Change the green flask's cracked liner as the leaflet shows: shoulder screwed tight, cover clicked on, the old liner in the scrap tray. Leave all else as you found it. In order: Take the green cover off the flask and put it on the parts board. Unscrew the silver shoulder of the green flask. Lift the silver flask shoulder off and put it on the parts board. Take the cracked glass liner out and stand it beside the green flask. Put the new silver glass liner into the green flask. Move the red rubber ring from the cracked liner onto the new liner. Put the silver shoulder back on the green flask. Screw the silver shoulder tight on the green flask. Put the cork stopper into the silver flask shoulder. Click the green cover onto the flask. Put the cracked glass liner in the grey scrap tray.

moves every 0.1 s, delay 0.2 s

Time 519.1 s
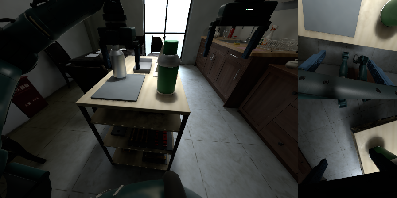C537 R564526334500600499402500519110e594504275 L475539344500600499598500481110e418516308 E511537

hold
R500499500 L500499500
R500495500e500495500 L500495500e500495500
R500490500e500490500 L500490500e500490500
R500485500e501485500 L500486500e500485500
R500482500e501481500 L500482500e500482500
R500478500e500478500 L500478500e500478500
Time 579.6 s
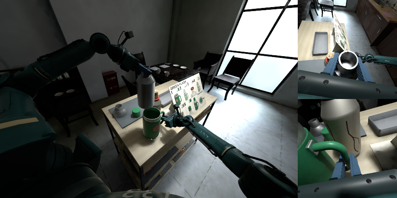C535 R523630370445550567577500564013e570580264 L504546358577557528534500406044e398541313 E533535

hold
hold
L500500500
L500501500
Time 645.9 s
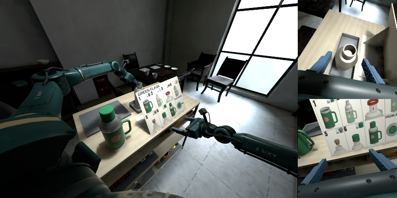C535 R544615342445550567577500564110e610559246 L472584420551570549569500428088e410542324 E533535

L467485494
L482491497
hold
L500500500
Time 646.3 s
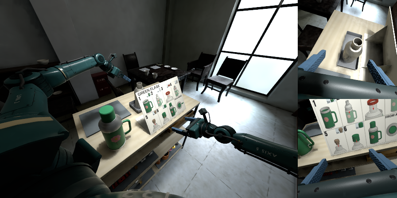C535 R544615342445550567577500563110e610559246 L456576416551571549569500428110e403542319 E533535

hold
hold
hold
hold
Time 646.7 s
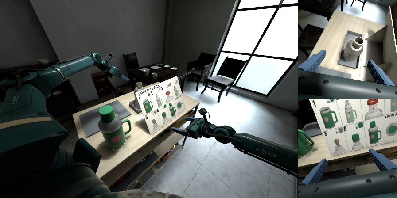C535 R544615342445550567577500563110e610559246 L456576416551571548569499428110e403542318 E533535

hold
hold
hold
hold
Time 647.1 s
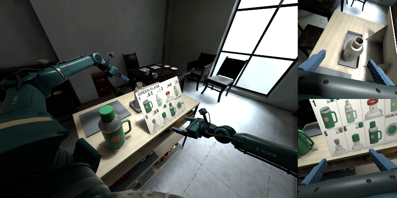C535 R544615342445550567577500563110e610559246 L456576416551571548569499428110e403542318 E533535

hold
hold
hold
hold
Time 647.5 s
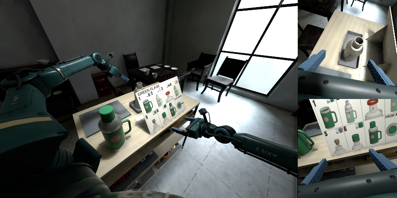C535 R544615342445550567577500563110e610559246 L456576416551571548569499428110e403542318 E533535

done
